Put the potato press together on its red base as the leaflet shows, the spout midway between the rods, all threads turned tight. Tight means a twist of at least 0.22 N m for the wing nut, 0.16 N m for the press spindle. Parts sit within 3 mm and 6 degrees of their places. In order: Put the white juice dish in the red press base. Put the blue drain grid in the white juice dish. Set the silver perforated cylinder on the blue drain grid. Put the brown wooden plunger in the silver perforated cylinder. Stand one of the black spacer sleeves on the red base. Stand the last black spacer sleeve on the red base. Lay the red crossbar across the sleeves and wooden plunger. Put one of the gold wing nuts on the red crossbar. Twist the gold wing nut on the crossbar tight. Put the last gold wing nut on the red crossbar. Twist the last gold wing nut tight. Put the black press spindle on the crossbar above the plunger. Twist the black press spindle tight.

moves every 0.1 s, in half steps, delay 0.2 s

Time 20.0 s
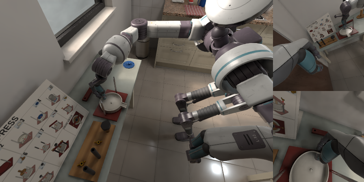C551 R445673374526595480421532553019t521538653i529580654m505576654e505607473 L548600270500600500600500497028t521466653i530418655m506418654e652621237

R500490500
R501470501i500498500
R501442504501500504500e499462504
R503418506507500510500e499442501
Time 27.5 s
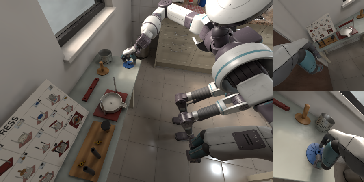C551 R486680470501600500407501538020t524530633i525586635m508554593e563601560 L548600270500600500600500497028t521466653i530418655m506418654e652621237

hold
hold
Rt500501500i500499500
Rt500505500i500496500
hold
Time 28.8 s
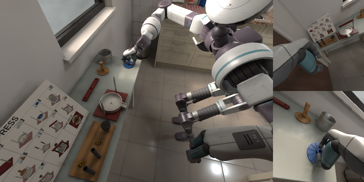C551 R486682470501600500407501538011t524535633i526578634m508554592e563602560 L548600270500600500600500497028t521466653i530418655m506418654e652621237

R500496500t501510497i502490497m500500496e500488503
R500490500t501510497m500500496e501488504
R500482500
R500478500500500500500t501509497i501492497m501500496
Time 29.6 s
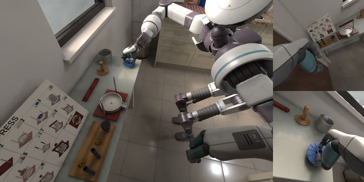C551 R486674470501600500407501538009t524536633i526577635m509554582e564599561 L548600270500600500600500497028t521466653i530418655m506418654e652621237

R499454499e504476504
R500468500t500505498i501495498m500502499
R501484499t500506498i501494497
Rt500508498i501493497
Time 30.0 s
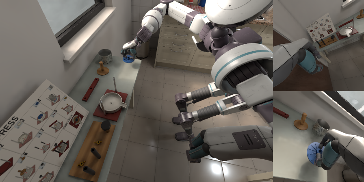C551 R486666470501600500407501538010t524536633i526577635m509555579e565595561 L549600270500600501600500497028t521466653i530418655m506418654e651622237

Rt501506498
Rt501505499i501495499
R500498500
R499480496
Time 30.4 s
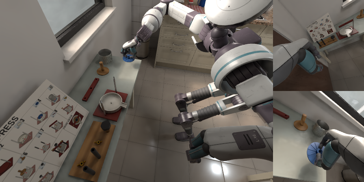C551 R486665470501600500407501538010t524536633i526577635m509556579e565595561 L548600270500600500600500497028t521466653i530418655m506418654e651621237

R496458487
R490444462
R484442436e443466464
R480452415t501506498e421462441
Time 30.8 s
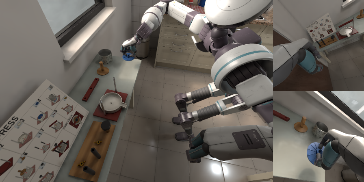C551 R485657467501600500407501538011t524536633i527577636m509556579e562592560 L549600271500600500600500497028t521466653i530418655m506418654e651621237

R477460404t502507497i501494497e413468434
R477470398t502508497i501493496e409474421
R474468398t501509497i501492496e416476423
R474464398t501510496i501491496e422472417
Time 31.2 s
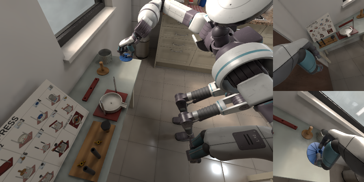C551 R481649447501600500407501538010t524536633i527577635m509556579e545586546 L548600270500600500600500497028t521466653i530418655m506418654e652621237

R477468398t501511496i502490496e426476413
R477466398e432476413
R475468400e439480411
R475466400e444478408
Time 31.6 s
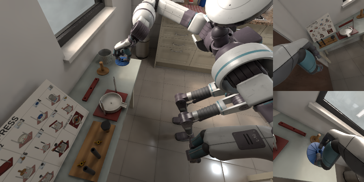C551 R475642426501600500407501538010t524537633i527577635m509556579e529580527 L548600270500600500600500497028t521466653i530418655m506418654e652621237

R475468400e450474405
R477468398e454478404
R477468398e460480404
R475468400500498503500e466480404
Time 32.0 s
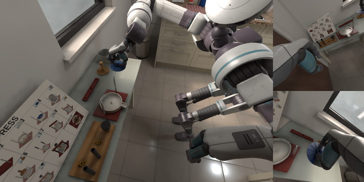C551 R470635405501600500407501538010t524537633i527577635m509556579e518575507 L548600271500600500600500497028t521466653i530418655m506418654e652621237

R475466400e470482403
R475464400e475478403
R477470401e478486403
R480482410e483492407
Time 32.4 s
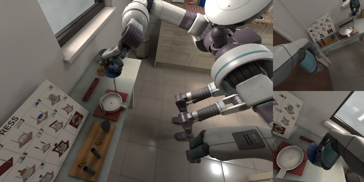C551 R465628383501600501407500537010t524537633i527577635m509556579e511571486 L548600270500600500600500497028t521466653i530418655m506418654e652621237

R483500421e487500422
R487528445e488516446
R490552468e490526468
R494582489e489540486
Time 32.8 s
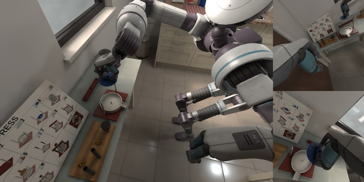C551 R461627366501600501407500537010t524537633i527577635m509556579e508571470 L548600270500600500600500497028t521466653i530418655m506418654e652621237

R499600499t502510496i501491495e489556497
R500608503t502506498i501494497e490556501
R501606501t501504499i500496498e492554497
R501606501t501505498i501495498e493556499
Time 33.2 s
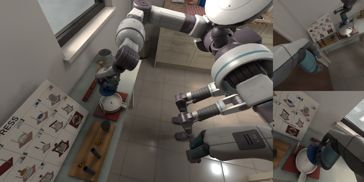C551 R460647365500600501407500537010t525536633i526577635m509556579e506581468 L548600270500600500600500497028t521466653i530418655m506418654e652621237

R500594500t501506497i501494497e494552494
R500572500t501506498i501495498e496540493
R501552501t501507498i501494498e497530494
R500530500t501505498i501495498
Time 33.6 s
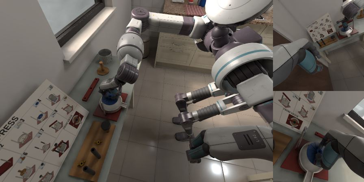C551 R461667365500600501407500537010t525536633i526577635m509556579e505592467 L548600270500600500600500497028t521466653i530418655m506418654e652621237

R500518500i501496498
R500508500
hold
hold
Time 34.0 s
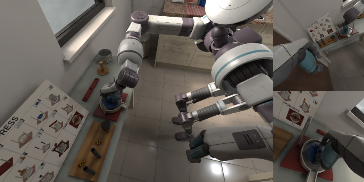C551 R461671365500600500407500537011t525536633i527577635m509556579e504594467 L548600270500600500600500497028t521466653i530418655m506418654e652621237

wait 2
R499508501501500496500
R499518501501500493500
R499522501500500494500
R500520500
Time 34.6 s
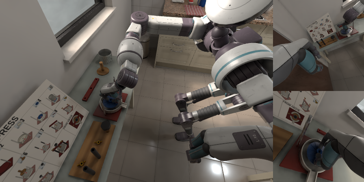C551 R461673365503600501407502537011t525536633i527577635m509556579e504596466 L548600270500600500600500497028t521466653i530418655m506418654e652621237

R501516501
R501512501
R500506500
hold
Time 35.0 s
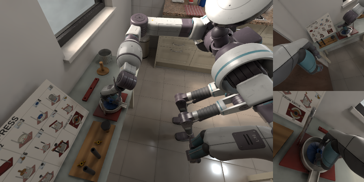C551 R461677365504600501407503537011t525536633i527577635m509556579e504598467 L548600270500600500600500497028t521466653i530418655m506418654e652621237

R500500500
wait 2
Rt500502499i500498499
Rt499500500i500499500
Rt500499500i500501500
hold
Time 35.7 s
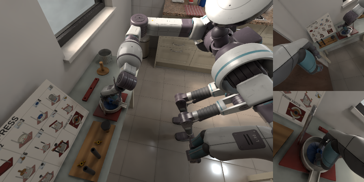C551 R461677365504600501407503537011t525536633i527578635m509556579e504598466 L548600270500600500600500497028t521466653i530418655m506418654e652621237

Rt500499500i500501500
Rt500498500i500501500
Rt500496500i499504500
hold
Rt501498500i500504500
Rt500501500i500503500
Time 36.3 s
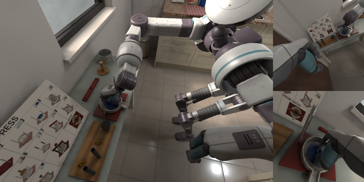C551 R461677365504600501407503537016t525532633i526581635m509556579e504598466 L548600270500600500600500497028t521466653i530418655m506418654e652621237

R500490500e500488497
R500470500t500501500e500478497
R500444500m500499504e501466504
R500422500m500498508e503458508
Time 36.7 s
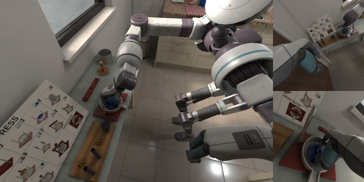C551 R461675365503600501407503537018t525532633i526584635m509556579e504596466 L548600270500600500600500497028t521466653i530418655m506418654e652621237

R499404499t499496500i499504500m500498509e504446504
R500398500t499493501i499507500m499499509e506446506
R500398500t499490504i498510504m499500506e507444504
R500400500t497490509i497510509m500501504e507450501
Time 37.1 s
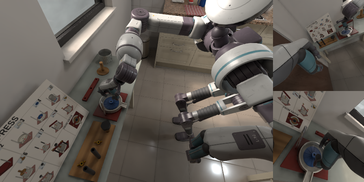C551 R460658365503600500407503537020t525530633i526586635m509554587e505586468 L548600271500600500600500497028t521466653i530418655m506418654e652621237

R497408506501496499500t496490514i496510514e509452508
R496424516500490500500t498491514i498510515m500500501e510460521
R492446537500486500500t502488511e512474548
R489470562500484500500t502489506i500509505e513490572
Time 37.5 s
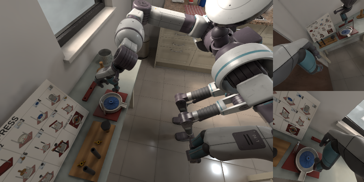C551 R460638366504600501406503535040t521517645i522600647m509555592e507576470 L548600270500600501600500497028t521466653i530418655m506418654e652621237

R482490584500482500500t502490502i500511501e517502593
R479502595499480499500t499490500i500513500e523508605
R478512599499480499500t499488500i500512500e527516609
R478510599499480501500t498487500e533516609
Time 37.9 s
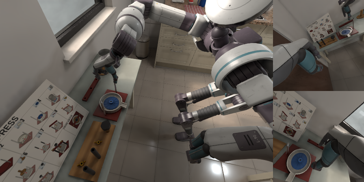C551 R457632380503600501403503523059t523504654i521613655m508554592e511575488 L548600270499600501600501497028t521466653i530418655m506418654e652621237

R478510599499478501500t499488499i500509499e537518602
R479510601500478500500t500492498i501507498e541522600
R479510601500480500500t500496499e546518596
R481512599499480499500i500503499e549518590
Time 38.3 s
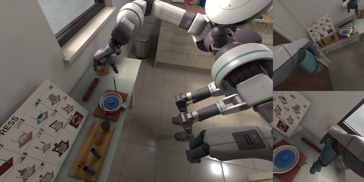C551 R453635401502600501400502507081t521489653i521625654m508554592e518579510 L548600270499600501600501497028t521466653i530418655m506418654e652621237

R478512599499478499500e553520589
R479512601499478501500
R479510601499480501500
R478510599500480500500e554524570
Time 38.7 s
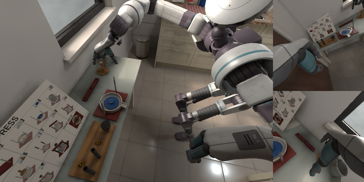C551 R448637422502600501400502491086t521486652i522630652m508554592e529583529 L548600270499600501600501497028t521466653i530418655m506418654e652621237

R478510599500480500500e551516559
R478510599499480501500e553516558 Le500500500
R481508599497478500500e551520553
R481516599499478499500e547522546 Le496504499
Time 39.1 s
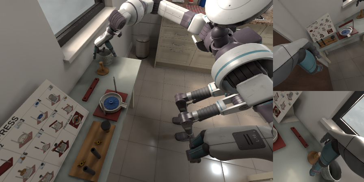C551 R444639443501600501403502477086t521486652i521630653m508554592e540587542 L548600270499600501600501497028t521466653i530418655m506418654e652621237

R478508599500480500500e541518538
R478506599499480501500e540516534
R482522595500480500500e535522530
R482526584499482501500e528518522
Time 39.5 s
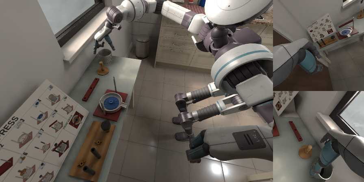C551 R439641463501600500408501462086t521486652i521630653m508554592e549592551 L548600271500600501600500497028t521466653i530418655m506418654e652621237

R486538562500486500500
R490536538500488500500
R496534518500490500500
R499526507500494500500
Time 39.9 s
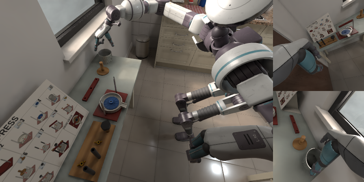C551 R436647479501600499413500451086t521486652i521630653m508554592e554596554 L548600271500600500600500497028t521466653i530418655m506418654e652621237

R500518500
hold
hold
hold
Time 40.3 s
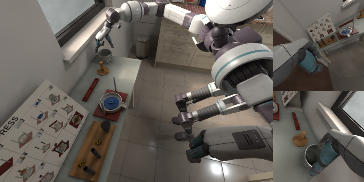C551 R435652481501600499415500447086t521486652i521630653m508554592e554598554 L548600270500600500600500497028t521466653i530418655m506418654e652621237

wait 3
Ri501500500m500500503
Ri503500501m499504522
Ri506500501m498527549
Ri507500501m498554554
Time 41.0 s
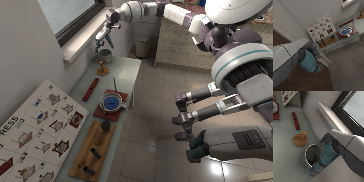C551 R435652480501600499415500447086t521486652i523630653m508554598e554598554 L548600270500600500600500497028t521466653i530418655m506418654e652621237

Rm499565539
Ri503500500m499550515
Rm500528502
Rm500512499
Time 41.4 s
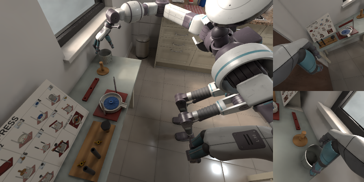C551 R435652480501600499415500447118t521486652i529630654m506618655e554598554 L548600270500600500600500497028t521466653i530418655m506418654e652621237

hold
hold
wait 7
R500518500
R500536500
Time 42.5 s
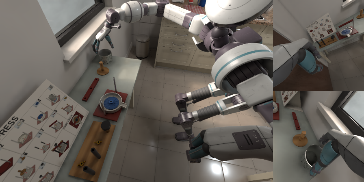C551 R435652480501600499415500447119t521486652i530630653m506630654e554598554 L548600270500600500600500497028t521466653i530418655m506418654e652621237

R500540500
R499530501
R500516500
R500510500e500498500
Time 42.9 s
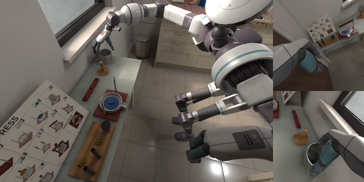C551 R435658481501600499415500447119t521486652i530630653m506630654e554601554 L548600271500600500600500497028t521466653i530418655m506418654e652621237

Re500494500
R500502500
hold
Rt500506501i500494501m500498500
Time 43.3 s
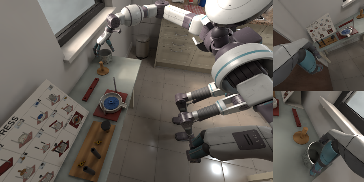C551 R435660481501600499415500447119t521486652i530630653m506630654e554600554 L548600270500600500600500497028t521466653i530418655m506418654e652621237

Rt500510501i500491501m500494500
Rt500509501i500492501
Rt500507500i500494500m500494500
Rt500501500i500500501m500494500
Rm500494500
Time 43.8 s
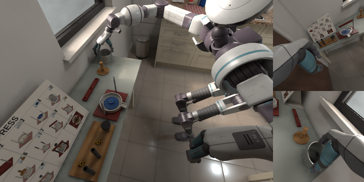C551 R435660481501600499415500447108t521494653i530622654m506624654e554600554 L548600270500600500600500497028t521466653i530418655m506418654e652621237

Rt500504501i500498500m500499500
Rt500513502i500492501m500499501
Rt500520502i500489501m500497501
Rt500524502i499487502m500493501
R500496500t500522501i499486501
R500478500
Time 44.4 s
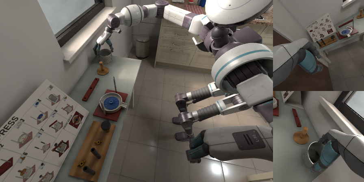C551 R435660481501600499415500447105t521497653i530621655m506622655e554600554 L548600270500600500600500497028t521466653i530418655m506418654e652621237

R500458500
R500436500m500493500
R501428499500498500500
R500438500e497472497
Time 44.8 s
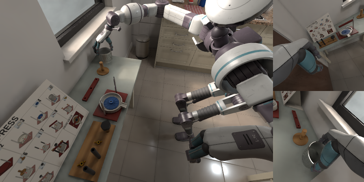C551 R435653481501600499415500447104t521497653i530621654m506622655e554598554 L548600271500600500600500497028t521466653i530418655m506418654e652621237

R500456500e499478499
R500478500
hold
hold
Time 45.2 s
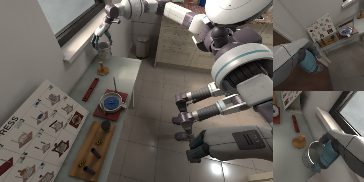C551 R435643481501600499415500447104t521497653i530621654m505622655e554594554 L548600270500600501600500497028t521466653i530418655m506418654e652621237

hold
R501478496
R504456484
R508442458
R515444431e479474482
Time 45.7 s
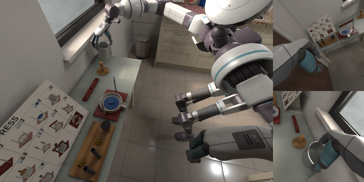C551 R435640480501600499415500447104t521497653i530621654m505622655e553593554 L548600271500600500600500497028t521466653i530418655m506418654e652621237

R521454408e473470476
R522466398501500501500e469472472
R524472394e464478468
R525472392e464474465
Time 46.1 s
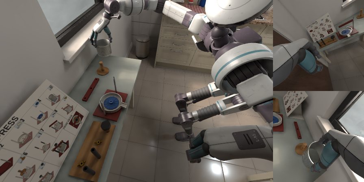C551 R439630465501600499415500447104t521497653i530621654m505622655e548588549 L548600270500600500600500497028t521466653i530418655m506418654e652621237

R525470392500500500500 Le500500500
R525470392
R525476392e456478451
R522468392t500520502i499485502m501493500e459466448
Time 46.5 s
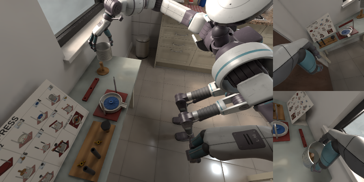C551 R444624442500600500415500447104t521497653i530621654m505622655e539583541 L548600271500600500600500497028t521466653i530418655m506418654e652621237

R524472394501500501500e457464441
R525474392e456470437
R525472392e459472437
R522468392e460470432
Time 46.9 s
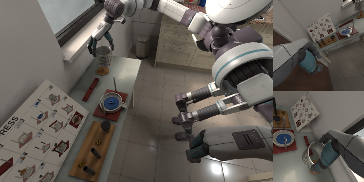C551 R449619420500600501415501447104t521497653i530620654m506622655e530577529 L548600271500600500600500497028t521466653i530418655m506418654e652621237

R524472394e460472427
R525472392e463470424
R525470392501498501500e466466418
R525472392e470468420
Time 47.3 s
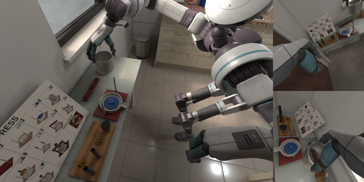C551 R454613397500600501415501447104t521496653i530620654m506622655e522570513 L548600271500600500600500497028t521466653i530418655m506418654e652621237

R524476394e471472415
R522482401e476476420
R519504421e480490435
R512528442e484502453
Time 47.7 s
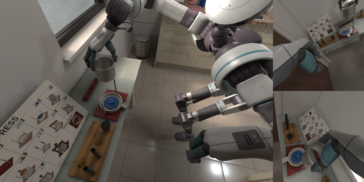C551 R459608375500600502416501446104t521496653i530620654m506622655e516564495 L548600270500600500600500497028t521466653i530418655m506418654e652621237

R507564470
R503590489499500501500
R500608500e487550504
R499610501
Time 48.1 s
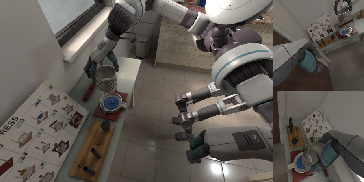C551 R462617364500600503416501446104t521497653i530620654m506622655e513569489 L548600270500600501600500497028t521466653i530418655m506418654e652621237

R501608501
R501602501e490554501
R500580500e493538499
R500552500e496524499
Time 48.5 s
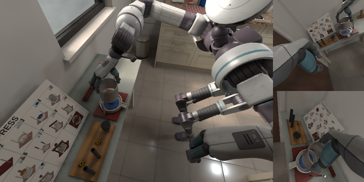C551 R462640364499600502415501447104t521496653i530620654m506621655e510580490 L548600270500600500600500497028t521466653i530418655m506418654e652621237

R500532500
R500516500
hold
Rt502520501
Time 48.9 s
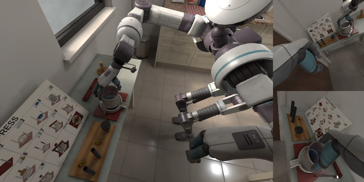C551 R461651364499600502415500447104t521496653i530620654m506621655e510584490 L548600270500600500600500497028t521466653i530418655m506418654e652621237

hold
hold
hold
R500500500
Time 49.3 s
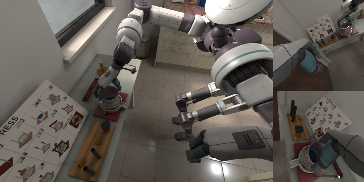C551 R462651364499600502416500447104t522497653i530620654m506621655e510585490 L548600270500600500600500497028t521466653i530418655m506418654e652621237

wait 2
R497506500
R496512501
R497518500499500499500t500520502i499485502
R499518499
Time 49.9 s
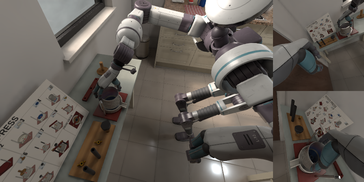C551 R461653364499600502415501447104t522497653i530620654m506621655e509586490 L548600270500600500600500497028t521466653i530418655m506418654e652621237

R500514500
R500508500
hold
hold
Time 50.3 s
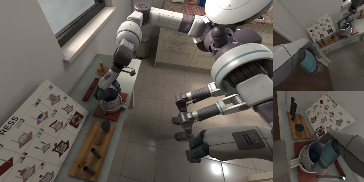C551 R461656364500600501415501447104t522496653i530620655m506621655e509588490 L548600270500600500600500497028t521466653i530418655m506418654e652621237

hold
R500502500t500515502i499489502m501496500
Rt500505501i500496501m500498500
Rt500499500i500501500m500501500
hold
Ri500501500m500501500
R500502500t500499500i500501500m500501500
Rt500498500i500503500m500503500
Rt500494500i500505500m500507500
